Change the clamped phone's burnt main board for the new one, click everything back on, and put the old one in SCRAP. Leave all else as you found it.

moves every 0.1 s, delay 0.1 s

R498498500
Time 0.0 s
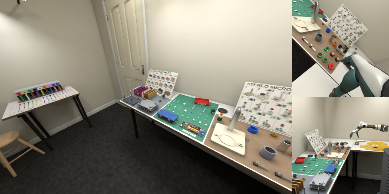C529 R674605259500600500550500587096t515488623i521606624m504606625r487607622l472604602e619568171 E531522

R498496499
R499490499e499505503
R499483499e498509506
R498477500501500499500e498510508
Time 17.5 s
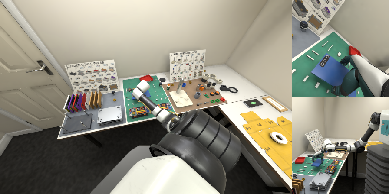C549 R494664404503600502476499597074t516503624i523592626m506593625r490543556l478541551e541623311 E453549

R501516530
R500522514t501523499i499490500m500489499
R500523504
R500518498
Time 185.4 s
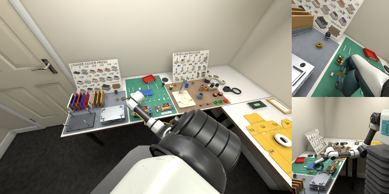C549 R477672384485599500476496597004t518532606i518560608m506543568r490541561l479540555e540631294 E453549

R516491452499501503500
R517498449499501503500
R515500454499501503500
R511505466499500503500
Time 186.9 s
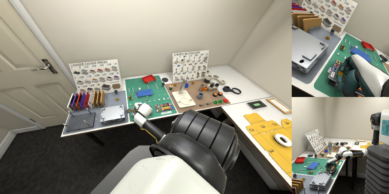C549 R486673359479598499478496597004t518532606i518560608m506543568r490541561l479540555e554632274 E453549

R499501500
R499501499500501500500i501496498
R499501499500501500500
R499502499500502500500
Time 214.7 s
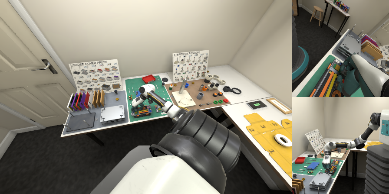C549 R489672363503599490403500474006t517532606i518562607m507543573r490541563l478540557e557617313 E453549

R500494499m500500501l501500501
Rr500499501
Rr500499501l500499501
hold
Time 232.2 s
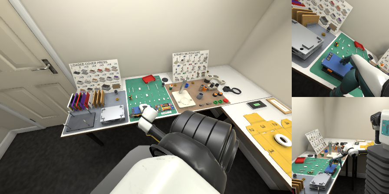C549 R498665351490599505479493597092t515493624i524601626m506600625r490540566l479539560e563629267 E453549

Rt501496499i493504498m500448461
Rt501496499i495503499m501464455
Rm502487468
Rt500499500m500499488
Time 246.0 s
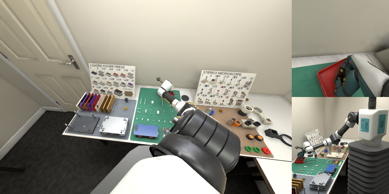C549 R555677421485598515571501571025t516519607i516574608m506545563r490543556l478541551e562611318 E453549

hold
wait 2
R500498499
R500499499
R500501499
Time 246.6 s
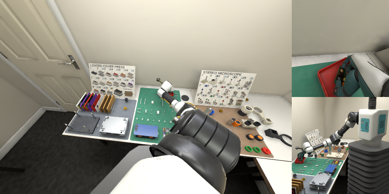C549 R555678421485598515571501570025t516519607i516574608m506545563r490543556l478541551e561612318 E453549

R499503499
R499503499
R500503499
R500503499
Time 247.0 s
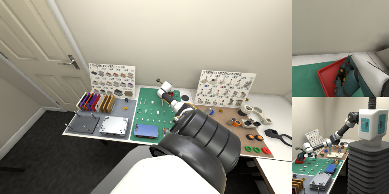C549 R555680421485598515571501570025t516519607i516574608m506545563r490543556l478541551e560612318 E453549

R500503499
hold
R499499498
R499498499
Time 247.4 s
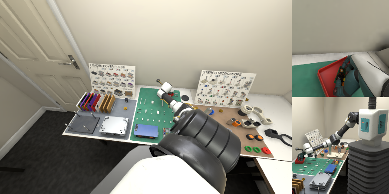C549 R555681422485598515571500571025t516519607i516574608m506545563r490543556l478541551e559613319 E453549

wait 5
Rt500503499i501496499
Rt500501500i500499500
Rt499498500i500502500
Rt498498501
Rt500498500
hold
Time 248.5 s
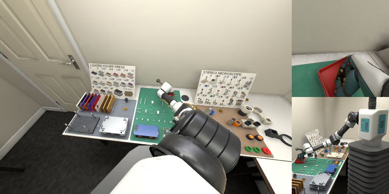C549 R555681422485598515571501570027t515518607i516576608m506545563r490543556l478541551e559613319 E453549

R500496498i500501500
R500491498t500499501
R500483499t500500501i500501500m500499503r500499502l500499501
R500472498t500500499m500500506r500497503l501498505
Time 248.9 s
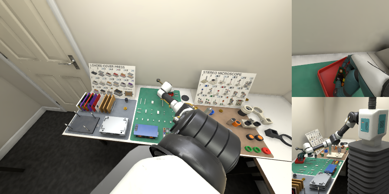C549 R555679421485598515571501570029t516517607i516577608m506545563r490543556l478541551e560612318 E453549

R500464494t500500499m500500506r500498506l500499504
R499459485m500500506r500499504l500499503
R497462478m500499505l500500502
R497469477m500499504r500500502
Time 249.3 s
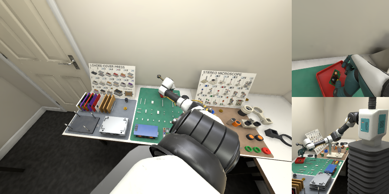C549 R555666418485598515571500570028t516517607i516577608m506544571r490540561l478539555e571607317 E453549

R497480482m500500502r500500502l501500502
R498488488r500500502
R498493494499500500500r500500502l501500502
R499496497r500500502
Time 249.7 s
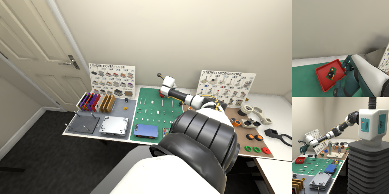C549 R554659412485598515571500570028t516517607i516577608m506544574r490540564l479539558e583596317 E453549

Rr500500502l500500502
hold
hold
hold
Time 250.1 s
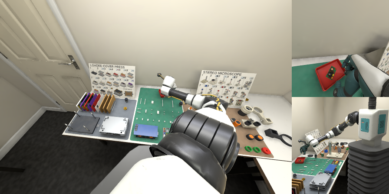C549 R554658411485598514571501570028t516517607i516577608m506544574r490540566l478539560e584595317 E453549

hold
hold
hold
hold
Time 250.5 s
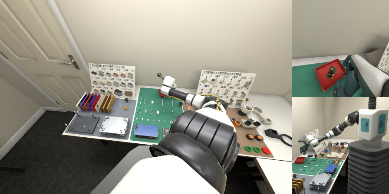C549 R554658411485598514571501570028t516517607i516577608m506544574r490540566l478539560e584595317 E453549

hold
hold
hold
hold
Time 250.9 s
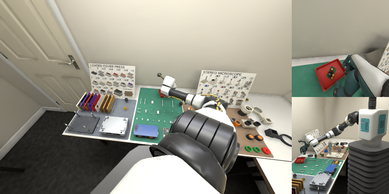C549 R554658411485598514571501570028t516517607i516577608m506544574r490540566l478539560e584595317 E453549

done
